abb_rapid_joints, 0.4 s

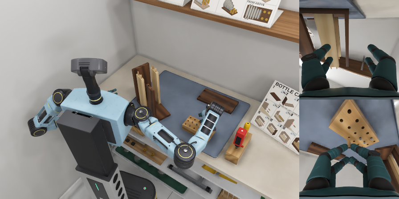R joints 103 123 -100 114 -76 71 48, 339 -497 136, 43 25 -87, -51 86 0, 3, tips 18 -10 131, 19 10 131, -19 7 130, -19 -6 130. L joints -41 40 -17 140 -120 -5 46, 363 89 118, 81 -59 0, 59 81 0, 86, tips 19 51 131, 19 -51 131, -19 -51 131, -19 51 131. Torso joints 714. Base. Camera -655 -645 1291, 63 32 -71, 37 -92 -8
T_ROB_R: MoveAbsJ [102.6,123.1,-99.6,114.5,-76.5,70.6,48.4], vmax, fine, tool0;
T_ROB_R: g_MoveTo 3.5;
T_ROB_R: Set_thumb [18.1,-9.7,130.8];
T_ROB_R: Set_index [18.6,10.0,130.9];
T_ROB_R: Set_middle [-18.6,6.7,129.8];
T_ROB_R: Set_ring [-18.6,-6.1,129.9];
T_ROB_L: MoveAbsJ [-41.4,40.5,-17.1,139.8,-120.0,-5.3,45.8], vmax, fine, tool0;
T_ROB_L: g_MoveTo 86.1;
T_ROB_L: Set_thumb [18.7,51.1,131.3];
T_ROB_L: Set_index [18.6,-51.2,131.3];
T_ROB_L: Set_middle [-18.6,-51.3,131.3];
T_ROB_L: Set_ring [-18.6,50.9,131.1];
Set_torso [714.1];
Set_base [0.0,0.0,0.0];

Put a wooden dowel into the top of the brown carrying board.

T_ROB_R: MoveAbsJ [106.1,115.6,-81.4,108.5,-69.6,91.4,51.9], vmax, fine, tool0;
T_ROB_R: g_MoveTo 0.0;
T_ROB_R: Set_thumb [18.5,-2.1,127.8];
T_ROB_R: Set_index [18.6,-2.8,125.5];
T_ROB_R: Set_middle [-18.6,-3.6,125.3];
T_ROB_R: Set_ring [-18.6,3.7,125.5];
T_ROB_L: MoveAbsJ [-41.5,40.4,-17.0,140.0,-119.9,-5.1,45.7], vmax, fine, tool0;
T_ROB_L: g_MoveTo 86.4;
T_ROB_L: Set_thumb [18.7,51.6,131.6];
T_ROB_L: Set_index [18.6,-51.6,131.2];
T_ROB_L: Set_middle [-18.6,-52.0,131.2];
T_ROB_L: Set_ring [-18.6,50.9,131.0];
Set_base [0.0,-0.2,0.0];
